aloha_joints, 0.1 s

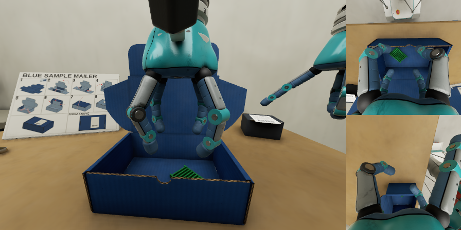R joints 91 80 -73 128 106 -87 -64, 359 -272 157, -1 0 -100, -65 76 1, 46, tips 0 -30 111, 97 0 108, 0 29 111, -97 0 108. L joints 121 29 -93 111 114 -67 49, 319 -7 141, 1 0 -100, -65 76 -1, 68, tips 0 40 123, 41 0 123, 0 -41 123, -41 0 123. Torso joints 365. Base. Head 0 14. Camera 171 0 206, 97 0 -25, 0 -100 0
[2.117, 0.514, -1.625, 1.936, 1.985, -1.164, 0.847, 0.54, 0.000, 0.040, 0.123, 0.041, 0.000, 0.123, 0.000, -0.041, 0.123, -0.041, 0.000, 0.123, 1.591, 1.403, -1.278, 2.237, 1.851, -1.511, -1.108, 0.36, 0.000, -0.030, 0.111, 0.097, 0.000, 0.108, 0.000, 0.029, 0.111, -0.097, 0.000, 0.108, 0.365, 0.000, 0.000, 0.000, 0.001, 0.249]

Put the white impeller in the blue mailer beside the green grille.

[2.093, 0.663, -1.661, 2.019, 1.968, -1.166, 0.780, 0.54, 0.000, 0.041, 0.123, 0.041, 0.000, 0.123, 0.000, -0.041, 0.123, -0.041, 0.000, 0.123, 1.593, 1.406, -1.277, 2.240, 1.853, -1.512, -1.108, 0.37, 0.000, -0.031, 0.111, 0.097, 0.000, 0.108, 0.000, 0.030, 0.111, -0.097, 0.000, 0.108, 0.364, 0.000, 0.000, 0.000, 0.002, 0.249]
